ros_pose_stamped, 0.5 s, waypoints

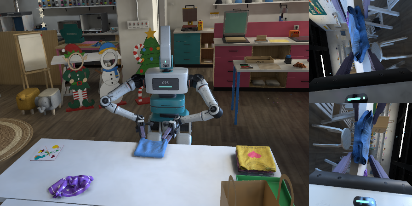R 466 -122 766, 93 30 -19, 20 0 98, 65. L 465 18 766, 93 -31 -20, -21 0 -98, 52. Base. Camera 2219 269 1725, -92 -16 -35, -16 99 -4
right_pose: {position: {x: 0.4656, y: -0.1222, z: 0.7660}, orientation: {x: 0.474, y: 0.610, z: 0.525, w: 0.356}}
right_gripper: {position: 0.0653}
left_pose: {position: {x: 0.4655, y: 0.0181, z: 0.7656}, orientation: {x: -0.471, y: 0.614, z: -0.527, w: 0.353}}
left_gripper: {position: 0.0524}
base: {forward: 0.0000, left: 0.0000, turn_left: 0.000}

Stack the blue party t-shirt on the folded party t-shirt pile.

right_pose: {position: {x: 0.4678, y: -0.1231, z: 0.7841}, orientation: {x: 0.475, y: 0.611, z: 0.525, w: 0.355}}
right_gripper: {position: 0.0262}
left_pose: {position: {x: 0.4681, y: 0.0187, z: 0.7841}, orientation: {x: -0.472, y: 0.614, z: -0.525, w: 0.352}}
left_gripper: {position: 0.0263}
base: {forward: 0.0009, left: 0.0000, turn_left: 0.000}
